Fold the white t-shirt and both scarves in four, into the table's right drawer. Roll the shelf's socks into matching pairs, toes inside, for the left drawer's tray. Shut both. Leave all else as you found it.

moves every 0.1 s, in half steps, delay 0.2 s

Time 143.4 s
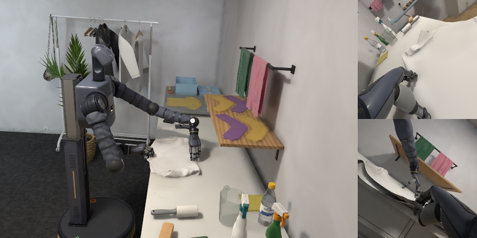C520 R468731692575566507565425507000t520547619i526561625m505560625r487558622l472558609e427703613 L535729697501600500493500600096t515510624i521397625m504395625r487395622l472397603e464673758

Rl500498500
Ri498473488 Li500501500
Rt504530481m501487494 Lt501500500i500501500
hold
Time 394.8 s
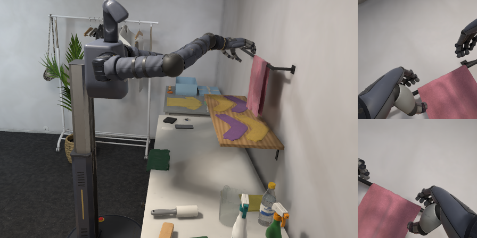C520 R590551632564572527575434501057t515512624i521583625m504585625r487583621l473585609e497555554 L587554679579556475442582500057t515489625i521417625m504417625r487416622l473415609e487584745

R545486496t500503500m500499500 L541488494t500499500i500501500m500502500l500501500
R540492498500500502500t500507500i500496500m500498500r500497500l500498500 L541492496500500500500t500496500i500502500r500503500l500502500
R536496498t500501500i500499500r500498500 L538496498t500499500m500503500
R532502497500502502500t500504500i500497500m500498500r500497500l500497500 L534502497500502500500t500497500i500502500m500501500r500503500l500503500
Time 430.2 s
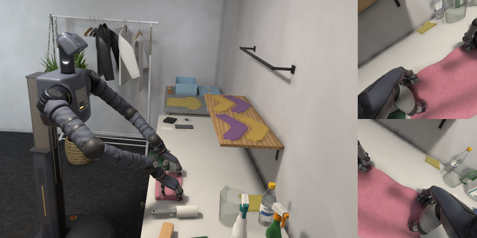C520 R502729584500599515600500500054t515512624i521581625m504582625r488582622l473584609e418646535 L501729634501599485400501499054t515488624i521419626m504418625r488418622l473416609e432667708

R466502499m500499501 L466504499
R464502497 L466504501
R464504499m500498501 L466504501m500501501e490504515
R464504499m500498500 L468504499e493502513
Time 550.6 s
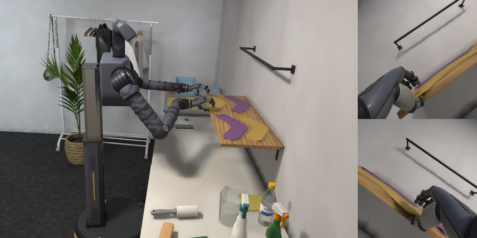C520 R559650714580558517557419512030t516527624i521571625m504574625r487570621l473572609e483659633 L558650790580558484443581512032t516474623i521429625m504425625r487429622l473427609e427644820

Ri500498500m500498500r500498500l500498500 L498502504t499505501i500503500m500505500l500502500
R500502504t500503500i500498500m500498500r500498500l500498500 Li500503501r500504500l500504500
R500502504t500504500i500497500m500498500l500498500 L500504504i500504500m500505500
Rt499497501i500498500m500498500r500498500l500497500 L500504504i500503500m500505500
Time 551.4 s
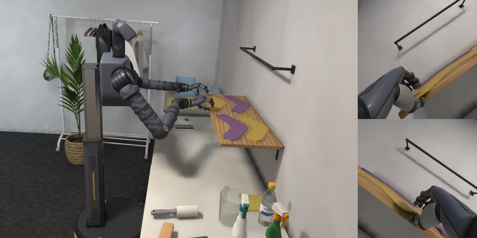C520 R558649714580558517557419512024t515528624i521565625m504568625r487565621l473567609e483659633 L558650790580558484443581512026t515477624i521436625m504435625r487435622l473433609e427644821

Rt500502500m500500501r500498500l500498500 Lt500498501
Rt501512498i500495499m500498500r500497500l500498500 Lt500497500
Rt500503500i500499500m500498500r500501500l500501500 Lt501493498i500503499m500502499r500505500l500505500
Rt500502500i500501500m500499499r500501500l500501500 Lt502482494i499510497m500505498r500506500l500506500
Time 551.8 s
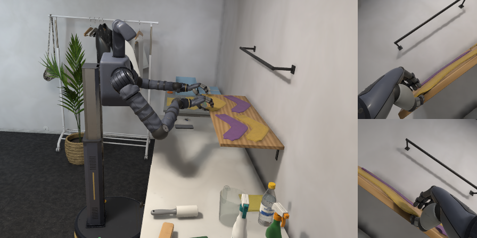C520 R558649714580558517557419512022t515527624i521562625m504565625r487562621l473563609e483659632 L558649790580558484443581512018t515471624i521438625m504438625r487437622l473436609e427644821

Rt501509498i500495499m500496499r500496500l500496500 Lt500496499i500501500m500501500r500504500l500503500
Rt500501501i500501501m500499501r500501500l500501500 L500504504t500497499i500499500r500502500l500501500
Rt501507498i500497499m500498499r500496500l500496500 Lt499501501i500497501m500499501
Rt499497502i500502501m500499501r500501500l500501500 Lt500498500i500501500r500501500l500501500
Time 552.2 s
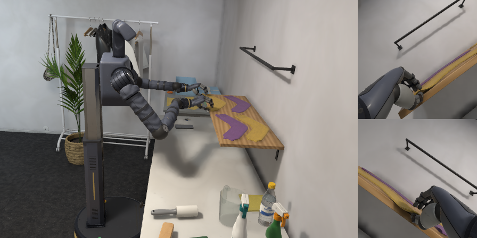C520 R558649714580558517557419512010t516535623i521559624m504562625r487560622l473562609e483659632 L557649790580558484443581512005t516462622i521443624m504441624r487442622l473441609e426644821

R500504502t500504499i500497499m500498499r500495500l500495500 Lt500497500m500501500
R498504504t501510496i500494498m500497499 L500508504t499503502i500500501m500502500r500499500l500499500
R498508502t502522491i499487496m500493498r500496500l500496500 L498508504t500499500i501500500m500501500r500501500l500501500
R498508502t502522491i499488496m500493498 L498508504t501486495i500507497m500505498r500502500l500502500
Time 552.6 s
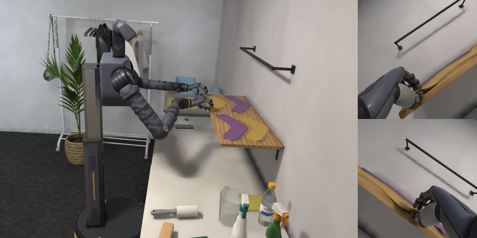C520 R558649714580558517557419512007t516537623i521558625m504560625r487558622l473560609e483659632 L557649790580558484443581512005t516461622i521443624m504440625r487443622l473441609e426644821

R498508502t503524488i499486494m501494497 L498510504t503475489i499514495m500507497r500503500l500503500
Rt503523488i499483493m501494498r500498500l500498500 Li499512495m500507497
R500506504t503523488r500497500l500497500 L500506502t503478489i499513495
Rm500494498 Lt503478489i499515494m500506498r500502500l500502500
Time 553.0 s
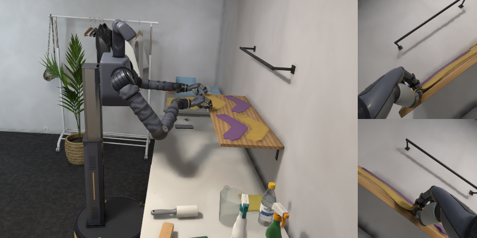C520 R557650714580558517557419512000t516545621i521557625m504555623r487555622l473557609e482659632 L557650790580558484443581512000t515457622i521443624m504444624r487445622l473443609e426644821

Rt504524487i500481492m500493497r500498500l500498500 Lt503477489i499516494
R500504502 Lt504477488i499517493m500507497
Rr500499500 L500506504t504475487i500518493m501507497r500501500l500501500
Rt503524487l500499500 Li500519493m501508497r500501500
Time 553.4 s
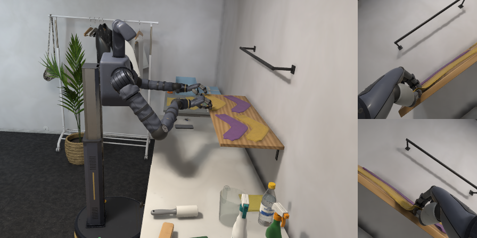C520 R557650714580558517557419512000t516545621i521557625m504554624r487552622l473554609e482659632 L557650790580558484443581512000t515456622i520442625m504445624r487447622l473445609e426644821

Ri498481492 Lt504474486
Li498519492r500501500l500501500
Rt504524487r500499500 Lm500509497r500501500l500502500
Ri502480492
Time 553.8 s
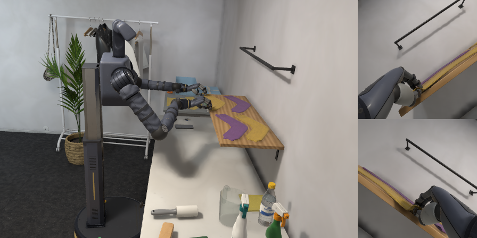C520 R557650714580558517557419512000t515545621i518557625m504554624r487551622l473553609e482660632 L556651790580558484443581512000t514455621i523444625m504445624r487448622l473446609e425644821

Lt505475487m500509496r500501500
Rt504525487m501493497 Li498519492
Rr500499500l500499500 Lr500501500
Ri491484493
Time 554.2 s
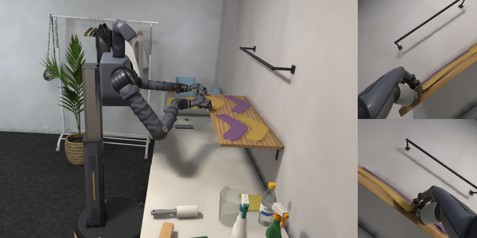C520 R557650714580558517557419512000t518548621i529554625m504553623r487551622l473553609e482660632 L556651790580558484443581512000t514455621i521443625m503445625r487449622l473448609e425644821

Rm500493497 L502504502t506474486i500520491m502509496l499501500
R496492504500500504500t502523487i491483492m500492497l500499500 L498492502502500504500r500501500
R492476503499500508500i494481492e508484461 L492478501501500508500
R485470505497500510500i497480491e512482461 L485470505501500510500
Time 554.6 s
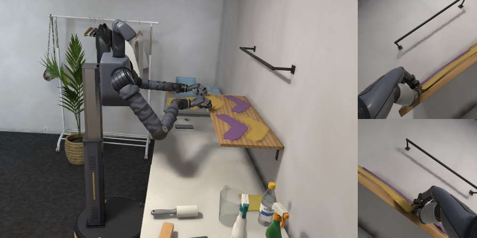C520 R557649714579559517558419512000t515549621i523556626m504554624r487550622l473552609e482659632 L556650790579559484442581512000t514454621i523444626m505445625r487450622l472448609e426643821

R482472504497500512500i500477490r500499500 L482474504501500512500
R480478504497500512500l500499500 L478480504503500512500e509446527
R478482502497500512500 L476486504503500512500
R474490501497502512500t502524487m500492496 L472494503501500512500
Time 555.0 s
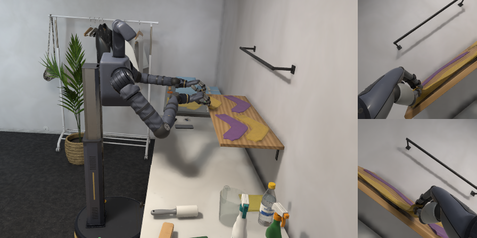C520 R553643714574565516564424513000t518548621i522558626m504553624r487549622l473551609e485657633 L552643790574566485436575513000t515454621i524444625m505445625r487451622l472449609e424631829

R470498503497502512500 L468500503501500512500
R459504504497500514500 L458504502503500512500
R449504505497500514500 L449506503503500512500
R447506503497500514500i496476490r500499500e488504463 L447508503501500514500
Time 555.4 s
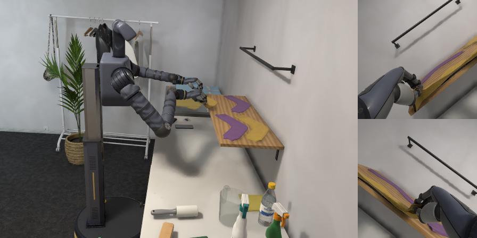C520 R546642714568572514571431515000t518549621i523558627m504550623r487549622l473551609e485657636 L545642790568572487429569515000t515454621i524444625m505445625r487451622l472449609e419621833

R451508503497500514500 L449508503501500514500
R468510503499500512500 L466512503501500510500
R485516505499500510500t501524486l500499500 L484518502501500508500
R500532504497500508500 L498534504501500508500
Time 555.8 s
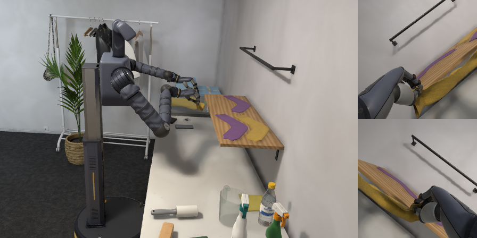C520 R535643714561578513577438516000t519549621i524558627m504550623r487548622l473551609e484659638 L535643790561578488423562515000t515454621i524444625m505445625r487451622l472449609e412613836

R506550503 L504550504
R508566503500502504500 L506568503500500504500
R508576503500502504500e470512433 L508576505
R508580505500500504500e472508433 L508580503500500502500
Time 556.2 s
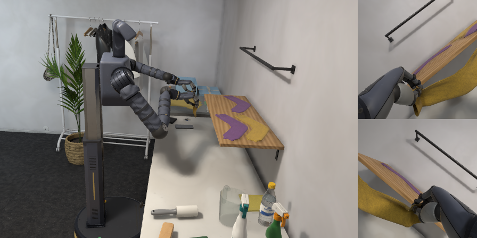C520 R536652714558581512579441516000t519549621i524558627m504549623r487548622l473550609e480661636 L535652790557581489420558516000t515454621i524444625m505445625r487451622l472449609e414616835

R510580505e472508437 L510580503500500502500
R512574503500500502500e476508441 L510574503502500502500
R512564501500500502500 L512564503502500502500
R516556502500500502500 L518558504
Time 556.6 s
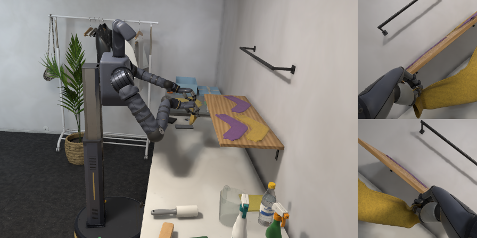C520 R537668714556582512580443517000t519549621i524558627m504549623r487548622l473550609e476664633 L537668790556582489419557517000t515454621i524444625m505445625r487451622l472449609e416626832

R522554504 L522556502
R528554505 L526554503
R530552503 L528552503
R528548503e498492462 L528548503
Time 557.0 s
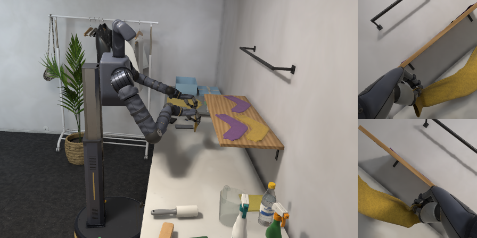C520 R542679714555582512581443517000t519549621i524558627m504549623r487548622l473550609e474665632 L541679790555583489419556517000t515454621i524444625m505445625r487451622l472449609e420635827

R524544502e500492464 L524546504
R518540504 L518542504
R510540503 L510540503
R500536502 L502536504
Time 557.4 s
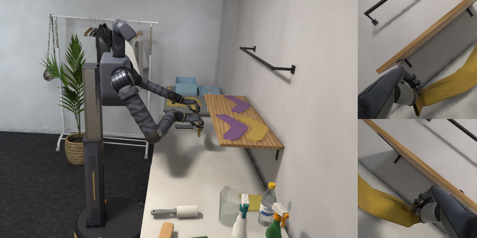C520 R547688714555582512581443517000t519549621i524558627m504549623r487548622l473550609e474665632 L546688790555583489419556517000t515454621i524444625m505445625r487451622l472449609e425641823

R492532503 L494534503
R485528505 L486532503
R480528502 L480530502
R476528502 L478528502
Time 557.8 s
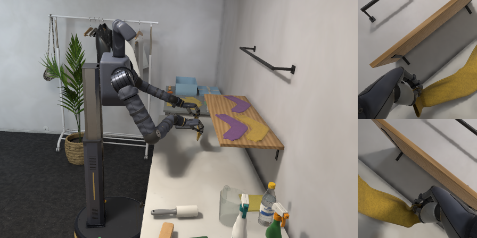C520 R546694714555582512581443516000t519549621i524558627m504549623r487548622l473550609e471667633 L545695790555583489419556517000t515454621i524444625m505445625r487451622l472449609e425645820

R476528502 L478528502
R476526502e486500460 L476528502
R478528502 L476528502
R478528502500500498500 L478528502498500498500
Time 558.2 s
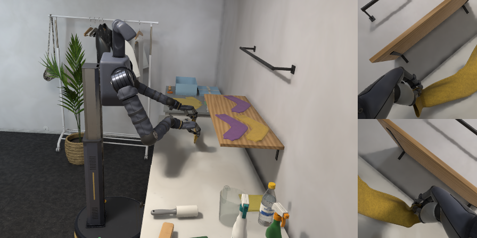C520 R540700714555582512581443517000t519549621i524558627m504549623r487548622l473550609e468669632 L540700790555583489419556517000t515454621i524444625m505445625r487451622l472449609e420649818

R474528503 L476530502
R472528503 L474530503
R472528501 L472530503500500498500
R472530501500500498500 L472530503
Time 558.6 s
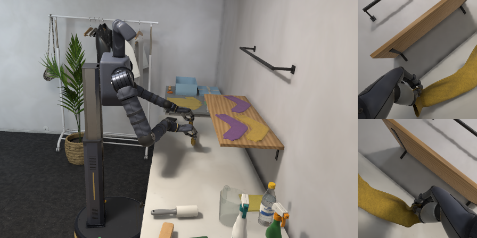C520 R535705714556582512580443517000t519549621i524558627m504549623r487548622l473550609e464671632 L534705790556582489420557516000t515454621i524444625m505445625r487451622l472449609e415652815

R470528501 L472530501
R468528503500500498500 L472530501500500498500
R470528503 L470530501
R470528501e485500464 L470530503
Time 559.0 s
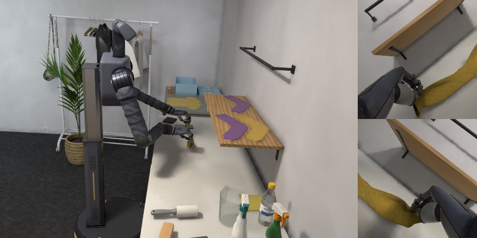C520 R529710714557581512579441517000t519549621i524558627m504549623r487548622l473550609e459672632 L528710790557581489420558516000t515454621i524444625m505445625r487451622l472449609e409656812

R470526501500500498500e487498465 L472528503498500498500
R470526501e485500466 L472528501
R472524501500502498500 L472526501
R474522503 L474524501500500498500
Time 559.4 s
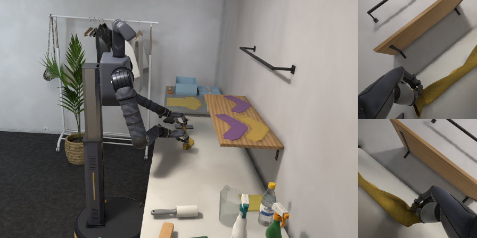C520 R522715714558580512579441516000t519549621i524558627m504549623r487548622l473550609e456674632 L521716790558580489421559516000t515454621i524444625m505445625r487451622l472449609e403659808

R474524503500500498500 L476524502
R476522502 L476524502
R478520502500500498500 L478522502498500498500
R478520502500500498500 L478522502
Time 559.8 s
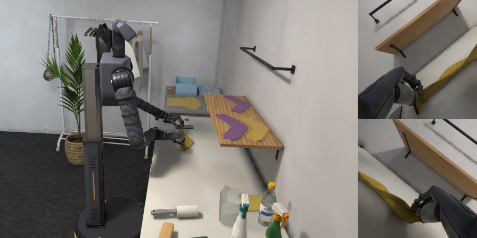C520 R517719714559580512578439516000t519549621i524558627m504549623r487548622l473550609e452675632 L516719790559580489422560516000t515454621i524444625m505445625r487451622l472449609e399660806

R478520502500500498500 L480522502500500498500
R480518502500500498500 L480520502500500498500
R480518502500500498500 L482520502
R480518502500500498500 L482520502498500498500
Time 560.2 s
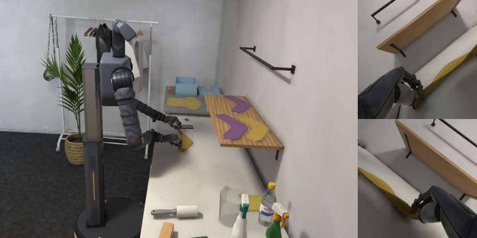C520 R512723714561579513577438516000t519549621i524558627m504549623r487548622l473550609e449676633 L511723790560579489423561516000t515454621i524444625m505445625r487451622l472449609e396662803

R482516502500500498500 L482520500
R484514502500500498500 L484518502500500498500
R482516502500500498500 L484516502500502496500
R482516502500500498500 L484516502
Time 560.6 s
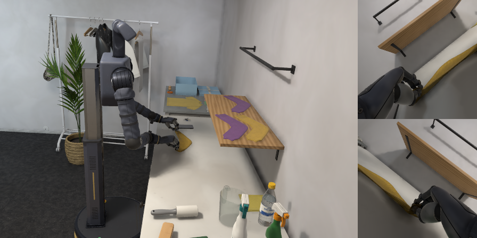C520 R508725714562578513576437516000t519549621i524558627m504549623r487548622l473550609e447676633 L507725790562578488424563515000t515454621i524444625m505445625r487451622l472449609e393663800

R484514502500500498500 L486516503498500498500
L492512501
R498506502
L500506502
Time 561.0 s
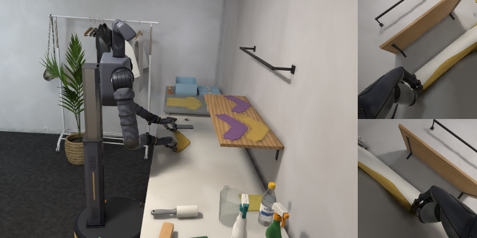C520 R505727714563577513575436516000t519549621i524558627m504549623r487548622l473550609e445677634 L504727790563577488425564515000t515454621i524444625m505445625r487451622l472449609e392664799

R500504502
hold
Rt500518490i496480491m501497498r500502500l499502500 Lt504480490i496516493m499508496r500499500l500499500
Rt498504498i497489496m501502501r500506500l499505500 L502506502t502494498i497507497m499503498r500495500l500496500
Rt497491503i497497498m500507502r500508500l499508500 Lt501507503i498501500m499499500r500493500l500494500
Rt496487503i497499498m500507502r500508500 Lt502510503i499500500m500498500r500493500l500494500
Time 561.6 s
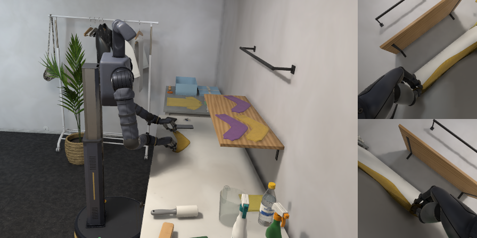C520 R505727714563577513575436516000t519549621i524558627m504550623r487550622l472551609e445677634 L504727790563577488425564515000t514454621i522444626m504445625r487449622l472447609e392663799

Rt496486504i498497498m500508502l500505500 Lt502510503i499500500l500495500
Rt497489502i499499499m500505501r500503500l500504500 Lt501508502i499498500m500498500r500497500l500496500
Rt499495500i500503500r500503500l500504500 Lt500504500i500497500m500497500r500497500l500496500
R500502504t500499500
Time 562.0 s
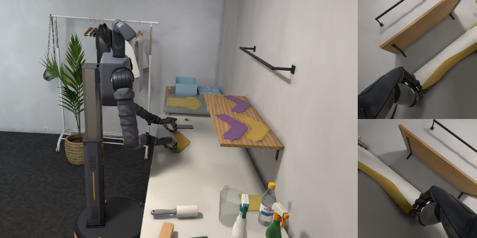C520 R505727714563577513575436516007t515535625i521557625m504558625r487558622l472559609e445677634 L504727790563577488425564515007t516464625i521443626m504443625r487442622l472441609e392663799

hold
Rt501499500i500503501m500502500r500503500l500503500 Lt500501500i500498500m500498500r500498500l500498500
Rt500498500m500503500r500503500 L500504500t500502500i500497500m500497500r500497500l500497500
Ri500502500
hold
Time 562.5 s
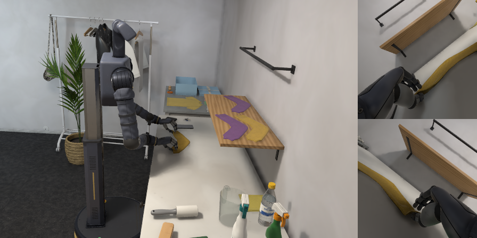C520 R505727714563577513575436516012t515533625i521560625m504560626r487561621l472563609e445677634 L504727790563577488425564515012t515466624i521440626m504440625r487439622l472437609e392663799

Rt500499500i500501500r500501500l500501500 Lt500502500i500498500m500498500r500498500l500498500
R502502504t500497500i500503500m500503500r500503500l500503500 L502506502t500503500i500497500m500498500r500497500l500497500
Ll500498500
hold
hold
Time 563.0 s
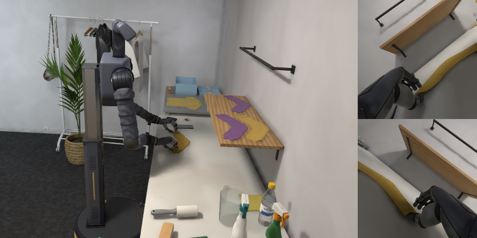C520 R505727714563577513575436516018t515530625i521563625m504564626r487564622l472566609e445677634 L504727790563577488425564515019t515470624i521436626m504436625r487435622l472433609e392663799

hold
Rt500499500i500502500m500501500r500501500l500502500 Lt500502500i500498500m500498500r500498500l500498500
R498502502t500497500i500503500m500502500r500503500l500503500 L500504500t500503500i500497500m500497500l500497500
R496502502500500502500t500499500i500502500m500501500r500501500l500501500 L498504500500500502500t500502500i500498500l500498500
R494502503500500504500t501495500i500504500m500504500r500504500l500504500 L494504501502500504500t500504500i500496500m500496500r500496500l500496500
R489502505500500504500t501498500i500501500m500501500r500501500l500501500 L490504501501500506500t500502500i500498500m500498500r500498500l500498500
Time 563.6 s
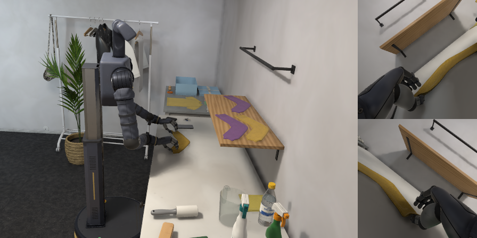C520 R505727714563577513575436516024t514528625i521566625m504566626r487567622l472569609e445677634 L504727790563577488425564515024t515473624i521433626m504434625r487433622l472431609e391663799

R485502505498500504500t500494500i500505500m500506500r500506500l500506500 L488502501499500506500t500506500i500495500m500495500r500495500l500495500
R484502502497500506500t500499500i500501500m500501500r500501500l500501500e501494464 L486502501500500504500t500502500i500498500m500498500r500498500l500498500
R486500503499500506500t500494500i500506500m500506500r500506500l500506500 L486504499502500504500t500506500i500495500m500494500r500494500l500494500
R490498503499500506500t500499500i500501500m500501500r500501500l500501500 L488502501501500506500t500502500i500498500m500498500r500498500l500498500
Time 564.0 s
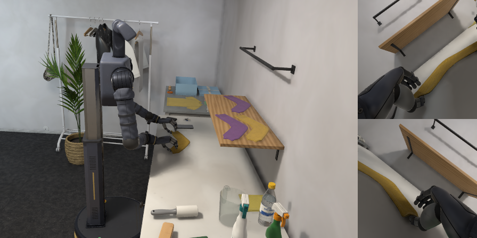C520 R502726715560579512577439516032t515523625i521570625m504570626r487571622l472573610e444677633 L501726790560579488422561515032t515477624i521429626m504429625r487429622l473427609e389661801

R492498503497500506500t500495500i500505500m500505500r500505500l500505500 L492500501501502506500t500505500i500496500m500495500r500496500l500496500
R496494504497500508500 L496498502501500508500i500497500
R498488504497500510500 L500488500501500510500
R500478504499500510500 L500480500501500510500l500499500
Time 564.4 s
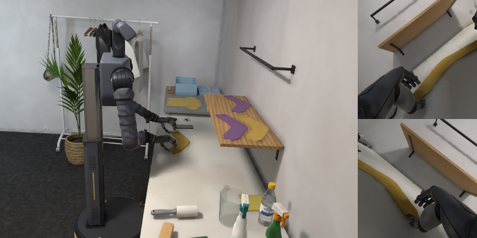C520 R500725715556582512580442517039t515520625i521574625m504574626r487575622l472577610e443677632 L499726790556582489420557517041t515481624i521425626m504425625r487425622l473423609e387659803

R500470502499500510500 L500472502501500510500
R502464502497500510500t500502500i500498500m500498500r500498500l500498500 L500468502501500510500t500498500i500502500m500503500r500502500l500502500
R504462504497500510500 L504464500501502510500t501494500i500503500m501502500
R506460505497500510500t500505500i500498500m500497500r500497500l500499500 L508462501501502510500t500498500
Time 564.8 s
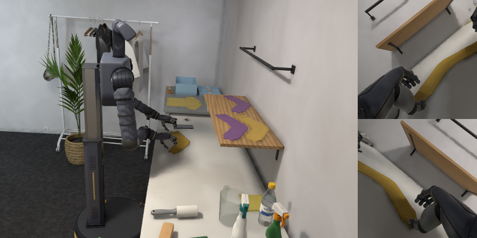C520 R499720715550586511584449518043t515518625i521576625m504576626r487577622l472578610e443677630 L499720789550586491415551517044t515483624i521424626m504423625r487424622l473421609e386652810

R512458503497502512500t500505499m500498499r500496500l500496500e520488464 L514458501501500512500t500497500i500503500m500501500r500504500l500504500
R520454504497502512500t501514497i500494499m500496499r500494500l500494500 L520456500503500512500t501487497i500508498m500505499r500507500l500507500
R527450507497500510500t500504500i500495500m500494500l500496500 L526452499503500510500t500496500i500506500m500505500l500505500
R531446507497500510500t500502500r500495500l500496500 L532448497501500510500t500497500i500505500m500505500r500506500l500505500e550458541
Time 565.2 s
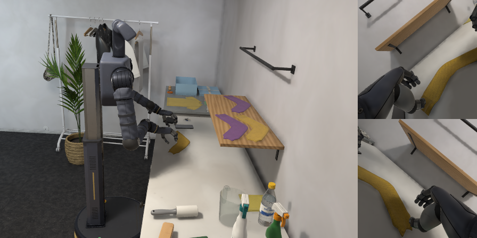C520 R501710715543590509588457518035t515523624i521574625m504573625r487573622l472575610e447676631 L500710789543590492412543518037t515479624i521427626m504426625r487427622l473425609e390642820

R536442505497500510500t500499501i500497500m500495500r500495500l500495500 L536444498501500510500t499501502i500502501m500504501l500504500e562454542
R540442506499500510500t500502500i500496500m500496500 L538442500501500510500t500498501i500503500m500505500e563458534
R529460507499500508500t500504499i500497499m500498499 L526460501t499500500i500501500m500501500
Rt501514496i500493498m500496498 Lt501489497i500507499m500504499
